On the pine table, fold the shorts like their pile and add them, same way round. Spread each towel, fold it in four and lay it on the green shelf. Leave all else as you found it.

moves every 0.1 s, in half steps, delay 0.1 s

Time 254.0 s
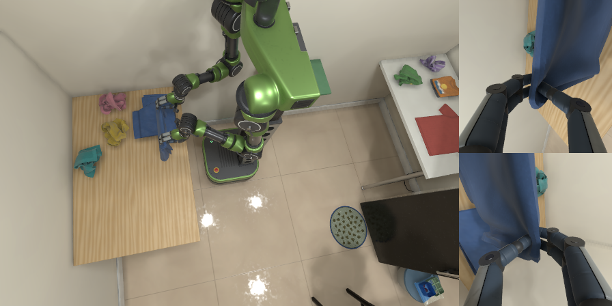C572 R431802406420558485443418489004t500487643i512508646m488507647e527784467 L440802357420558485557582511003t500511642i512491647m488491647e555783347

hold
hold
hold
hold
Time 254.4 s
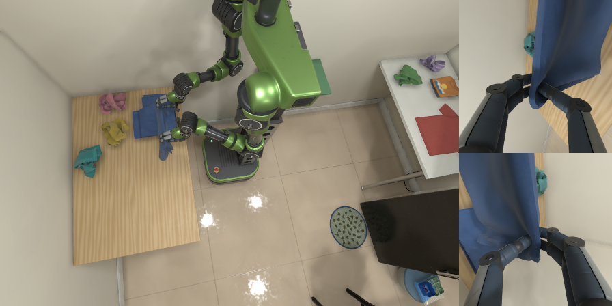C572 R432801407420558485443418489004t500487643i512508646m488507647e527784467 L441801358420558485557582510003t500511642i512491647m488491647e555783347

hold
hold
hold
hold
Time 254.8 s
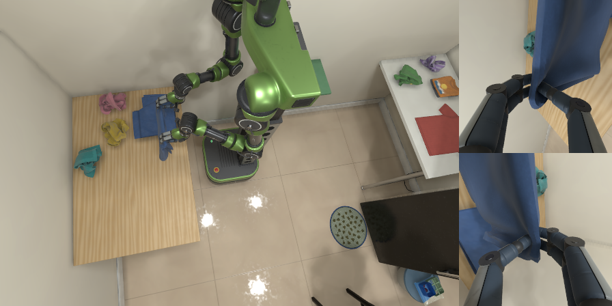C572 R431801407420558485443418489004t500487643i512508646m488507647e527784467 L441801358420558485557582511003t500511642i512491647m488491647e555783347

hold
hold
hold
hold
